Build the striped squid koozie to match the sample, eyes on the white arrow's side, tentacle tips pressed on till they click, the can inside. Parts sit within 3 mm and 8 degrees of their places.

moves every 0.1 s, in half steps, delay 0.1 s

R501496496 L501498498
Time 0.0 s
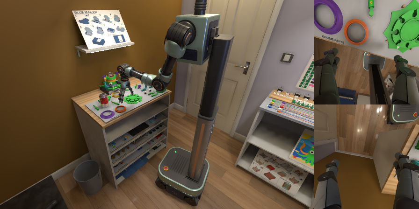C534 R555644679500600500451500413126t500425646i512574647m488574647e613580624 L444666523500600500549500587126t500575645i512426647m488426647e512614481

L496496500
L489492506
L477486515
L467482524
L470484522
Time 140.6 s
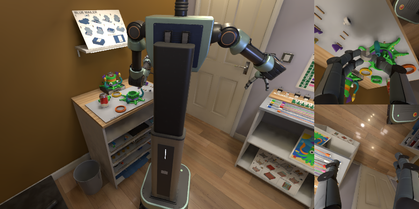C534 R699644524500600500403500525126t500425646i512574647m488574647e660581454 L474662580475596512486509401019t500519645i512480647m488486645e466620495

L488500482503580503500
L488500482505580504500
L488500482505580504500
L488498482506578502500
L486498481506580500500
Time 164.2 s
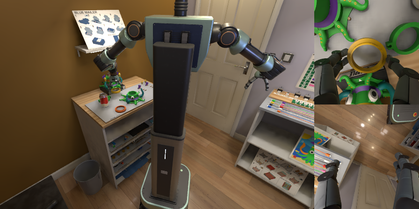C534 R698644524500600500403500525126t500425646i512574647m488574647e660581454 L411675577499600500408500461084t500553646i512452647m488451647e412587502

L606482460
L611494458
L601500462
L585502469501500498500
L568502475
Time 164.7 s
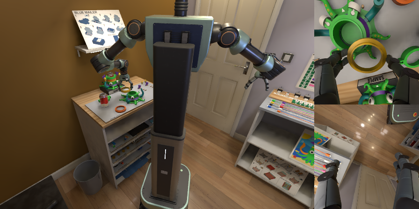C534 R698644524500600500403500525126t500425646i512574647m488574647e660581454 L439672568500600501408500461084t500553646i512452647m488451647e416594493

L547504480499500497500
L530504488
L517504494
L506502496
hold
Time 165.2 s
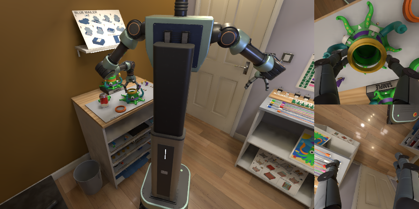C534 R698644524500600500403500524126t500425646i512574647m488574647e660581454 L449673564501600500408501460084t500553646i512452647m488451647e421599491

hold
L499504497
L501508496
L501508498
L500506500
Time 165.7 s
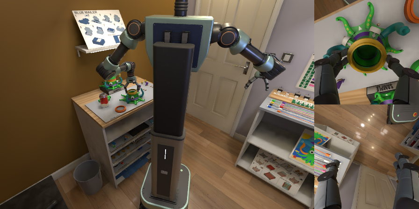C534 R698644524500600500403500525126t500425646i512574647m488574647e660581454 L449675564501600500408501460084t500553646i512452647m488451647e422600490

L498504499
L499504497
L499504497
L499504497
hold
